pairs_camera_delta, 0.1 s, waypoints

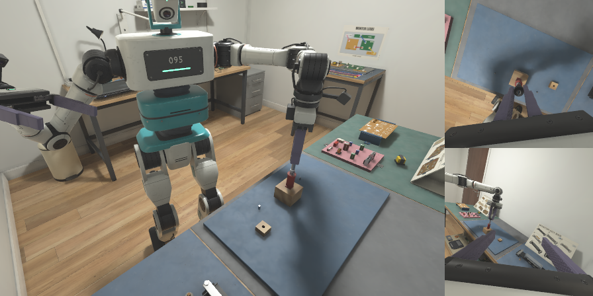R -343 -71 504, 95 27 -16, -24 32 -92, 128. L 217 26 677, 1 85 53, -29 51 -81, 25. Base. Camera 560, -1 -85 -53

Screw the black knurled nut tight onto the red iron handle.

R: position x=-1 y=+0 z=+0 | L: position x=+0 y=+18 z=+12 rotation rx=+0.0 ry=+0.1 rz=+0.1 grip=-25 | base forward=+0 left=+0 turn_left=+0.0
